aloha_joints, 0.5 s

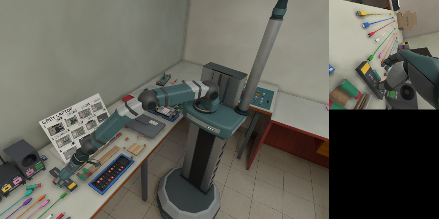R joints 25 82 48 4 -43, 762 -337 873, 7 -49 -87, 99 15 0, 51, tips 15 14 124, 24 80 125, 6 80 125. Torso joints 771. Base. Camera 880 379 1737, -63 -52 -58, -66 75 5
[0.432, 1.435, 0.843, 0.061, -0.759, 0.53, 0.015, 0.014, 0.124, 0.024, 0.080, 0.125, 0.006, 0.080, 0.125, 0.771, 0.000, 0.000, 0.000]

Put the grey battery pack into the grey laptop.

[0.432, 1.566, 0.703, 0.070, -0.759, 0.54, 0.015, 0.013, 0.124, 0.024, 0.080, 0.126, 0.006, 0.080, 0.125, 0.771, 0.000, 0.000, 0.000]
